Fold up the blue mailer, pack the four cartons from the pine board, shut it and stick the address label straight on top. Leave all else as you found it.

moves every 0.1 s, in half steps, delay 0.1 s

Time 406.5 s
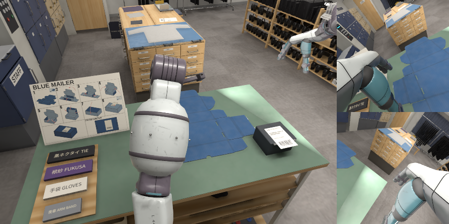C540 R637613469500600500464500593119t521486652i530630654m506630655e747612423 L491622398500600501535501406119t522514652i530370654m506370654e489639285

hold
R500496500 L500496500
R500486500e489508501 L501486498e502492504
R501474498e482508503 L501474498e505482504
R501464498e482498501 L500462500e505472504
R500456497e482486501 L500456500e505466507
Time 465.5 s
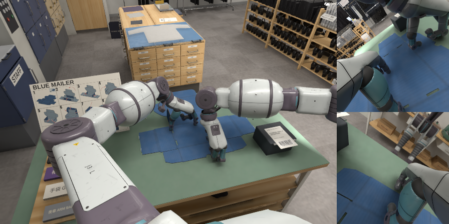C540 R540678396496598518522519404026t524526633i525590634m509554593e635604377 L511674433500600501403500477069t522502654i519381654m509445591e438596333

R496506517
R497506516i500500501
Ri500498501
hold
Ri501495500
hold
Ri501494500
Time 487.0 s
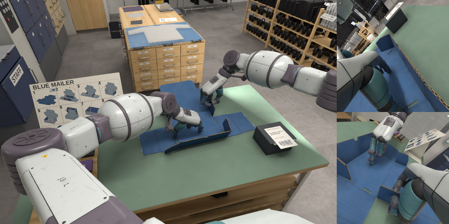C540 R546667461501600501404501473000t524546632i528565635m509554588e627595381 L515674421495598521403501474070t521503653i522381654m509445593e424593321

R508498468504500501500t503516492m500500496 Lt511496501
R509504466504498501500m500500496 Li502511502
R510508465503498503500
R512514466506500502500m500500496
R511520468512500504500e565502480
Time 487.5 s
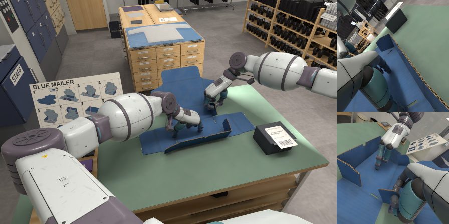C540 R548664453499600506404500473000t523547632i528565636m509554582e643595378 L515674420495598521403501474070t521503653i522381655m509445593e424593321

R510524469516498505500e566504476
R511528470516498505500m500502499 Lt512495501i502512501
R509532473515500504500
R508534478515500504500
R507534482515498504500 Li502512502
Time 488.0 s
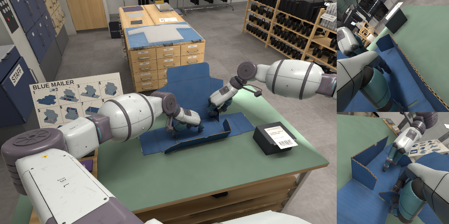C540 R551667445494597522404500473000t524547632i528565636m509556579e659596372 L515674420495598521403500474070t521503653i521381654m509445593e424593321

R504534488510498503500
R502534494507500501500 Li502513502
R502536501503500500500 L488552498
R499540504
Lt512494502i502513503
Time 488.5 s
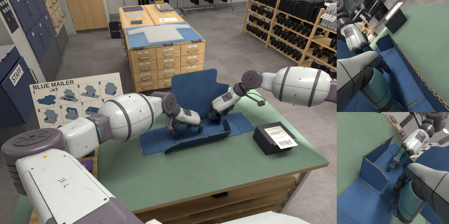C540 R552670442491595531404500473000t524547631i528565635m509556579e666599368 L515674420495598521403500475070t521503653i521381654m509445593e424593321

hold
Li503514503
hold
L488540498497498497500t513495501
L485506496498498490500i503514501e482502481
R501536506 L482468493498498483500t513495500i503513501e470494468
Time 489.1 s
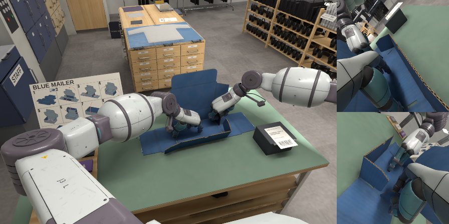C540 R552670442491595530404499473000t523546631i528565635m509556579e666599368 L515674420495598522403500474068t521502654i521382655m509445593e424593321

L484432495502498478500i501502500e465490461
L490408497505498478500t495502499i498490499e466486460
L493410497506498479500t490505499i498488498e469486462
L490422487504498480500t489505499e468490456
L483452458500498477500i499496499e459504436
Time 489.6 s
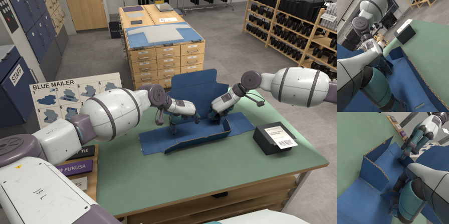C540 R551671442491595530404500473000t523546632i528565635m509556578e666599368 L512656418510596525405516474063t528499654i522386655m509445593e416589312

L478476428499498473500e451518414
L474490415500496469500e451530399
L473492416499496466500e457534394
L474504417498496465500
L475524429498496465500
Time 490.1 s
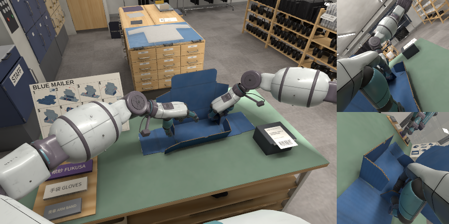C540 R551671442491595530404500473000t523546632i528565635m509556578e666599368 L508646400531591527412539471068t521502653i521382654m509445593e404593290

L479552462498496465500
L483574496498496468500
L488586524497498472500e533588488
L490580538498498480500e540584504
L490552544499498489500e537566512
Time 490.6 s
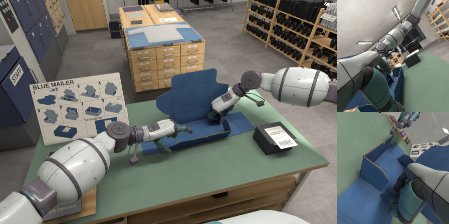C540 R551671442491595530404500473000t523546632i528565635m509556578e666599368 L504657392555579527428561467068t521502653i521382654m509445593e405611274

L489526542
L484508549500504500500
L483506553499508502500t500499500i500503500
L490504554499512502500i500506500
L498500550500512500500t499492501i500507501m500500498
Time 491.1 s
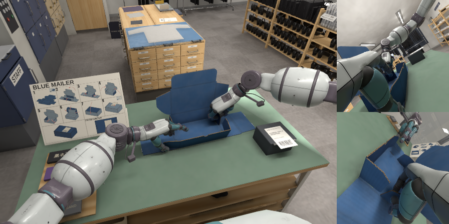C540 R551671442491595530404500473000t523546632i528565635m509556578e666599368 L500663403559576526430565469068t522502653i521383654m509445593e412621282

L512496546500512500500t499483501i501514501m500501496e524498556
L523494542499512502500t499482501i501514501
L534492535500512503500t500476500i501520500m500500496
L541496526499512502500t500485500i501512500m500500496
L547502515500512500500t500485498i501512498m500500496
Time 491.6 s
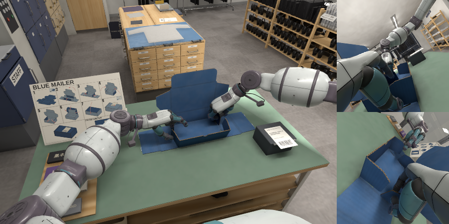C540 R551671443491595530404500473000t523546632i528565635m509556578e666599368 L504661413562576519427564477041t522485654i522402656m509446589e419621296

L551504507500512500500t499510499i499489498m500500505e522504530
L552508493500510500500t500508499i499490499m500500506e515502523
L548508485500510500500t500506500i499492501m500500503
L543508476500510500500t501498499i500502500m500500497
L536506475498510499500t501496500i500504500
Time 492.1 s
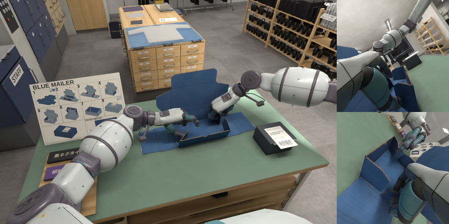C540 R551671443491595530404500473000t523546632i528565635m509556578e666599368 L517661412563577513425564485040t521484653i522400654m509446591e425622303

L521504486t501495499i500504499m500500496
L507504498i500503500m500500496
Lt500496500i500503500m500500496
Lt500496500i500503500m500500496
Li501503499m500500496
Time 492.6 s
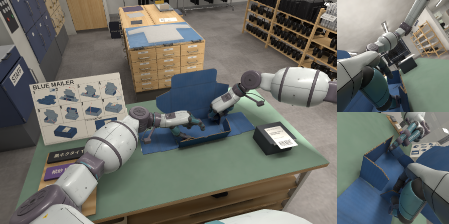C540 R551671443491595530404500473000t523546632i528565635m509556578e666599368 L522662408564576510425565488032t521478652i522406654m509446585e425623303

hold
Li500501500m500499497
L501506506
Lt501500500i500499500m500499498
Lm500499499
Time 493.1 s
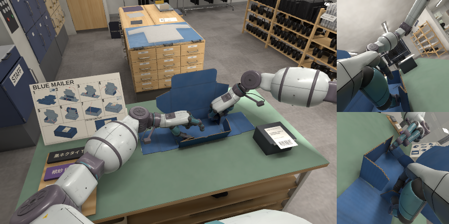C540 R551671443491595530404500473000t523546632i528565635m509556578e666599368 L522662409564576510425565488029t521476652i522409654m509445580e425623303

hold
hold
Lt501501500
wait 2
Li500499500
L486502514499496502500
L466500529499492502500
L447496537500488500500t501493499i501507499m500500501e488488496
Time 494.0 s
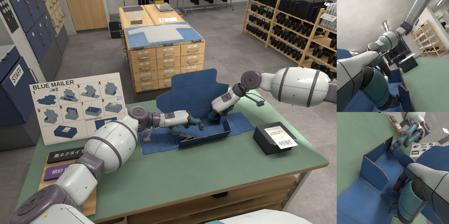C540 R551671443491595530404500473000t523546632i528565635m509556578e666599368 L520662410563577511424564487030t522476652i523407653m509444579e425623303

L438494529500486500500t502484497i502517497e480486486
L437500508499486502500t501488498i501512498m500500499e473488470
L444512483499488502500t501489498i501510498m500500499e467492455
L466518460499492504500
L490516443499492504500t498525502i497477499m500501514
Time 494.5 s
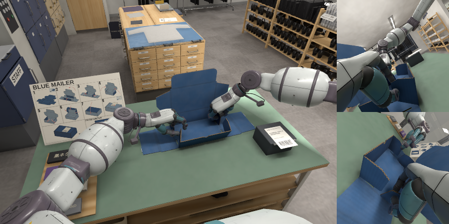C540 R551671443491595530404500473000t523546632i528565635m509556578e666599368 L505662411561577517426563478008t523461650i524422651m509444578e420620297

L513508439499492504500t499523497i498478494
L527508442497492503500t500515488i498483493
L541506461497492503500t502499484i501498492e481488472
L558508485498492506500t501498490i501503492e494490501
L551506513t500498494i502504492e506498521
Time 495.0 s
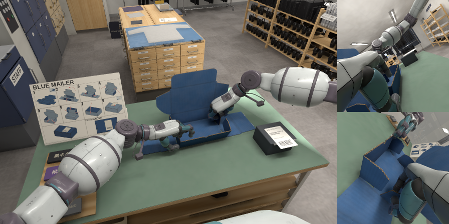C540 R551671443491595530404500473000t523546632i528565635m509556578e666599368 L511663397556580521425560472033t524478638i523404643m509445592e412618284

L525506530t500500498i501502496e514504527
L501504537
L494502533
L495506522
hold
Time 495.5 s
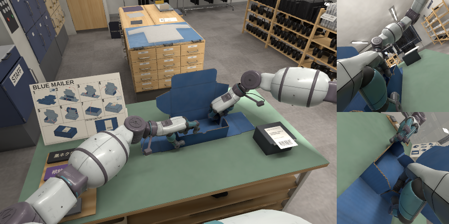C540 R551671443491595530404500473000t523546632i528565635m509556578e666599368 L515664404555581521425559471031t525477635i524407637m509445592e415619290

L476498491t500497498i501503498
L444486465t499498500i500503499e465478451
L415480459497500503500t500492499i501508498m500501497e454460445
L403480473496502512500t501486496i502514495m500501496
L401482495492506519500t501485495i502513495
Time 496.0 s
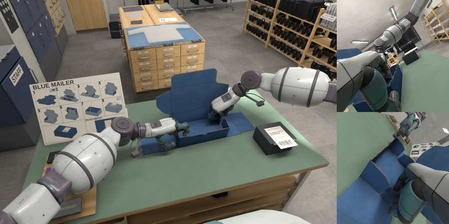C540 R551671443491595530404500473000t523546632i528565635m509556578e666599368 L502660397553582521423557470023t524472634i525413635m509446591e409614283

L400488512490508522500t500505500i499494501m500500503
L402498526490506525500e490452522
L403508537489506527500e498458537
L410524548489506527500e510472552
L420546554489508527500e522488562
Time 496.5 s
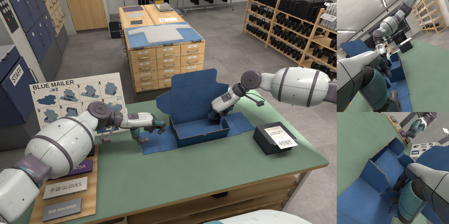C540 R551671443491595530404500473000t523546632i528565635m509556578e666599368 L476659401535593512412537471025t524473633i525410635m509446593e405602284

L440570552490508525500e529502562
L462590541492506522500e533514558
L483584525495502516500
L494552513
L501528506499500504500
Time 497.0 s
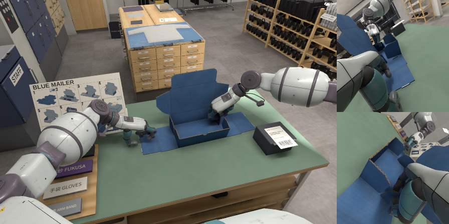C540 R551671443491595530404500473000t523546632i528565635m509556578e666599368 L464677410520598505406520473026t524474633i525410635m509446593e411604298

L502520504
L511520506
L521518509
L530518511
L528516510
